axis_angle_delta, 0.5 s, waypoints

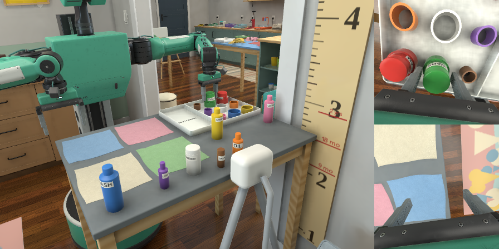R 450 -219 131, 0 0 -100, 0 -100 0, 110. L 344 474 52, 0 0 -100, 0 -100 0, 61. Base. Camera 1374 -317 489, -77 49 -41, 55 83 -5

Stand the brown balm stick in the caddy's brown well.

right position: 0.0 0.0 0.0; rotation: 0.56 -0.83 0.02 0.1
left position: 0.7 -0.5 7.3
